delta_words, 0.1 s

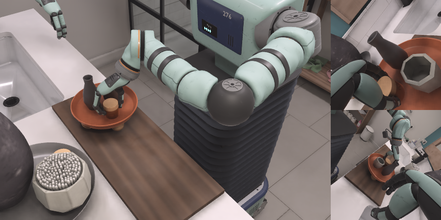R -318 500 893, 0 100 0, 55 0 -83, 40, tips 13 13 104, 18 66 105, 3 66 105. L -148 611 674, 0 100 0, 90 0 44, 34, tips 13 -14 105, 18 -61 106, 4 -61 106. Base. Camera 696, 0 68 74, 100 0 0

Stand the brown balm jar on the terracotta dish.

R right 0 open 1t500500500i500500500m500500500 L right 0 open 4t500502500i500497500m500497500 B500500500
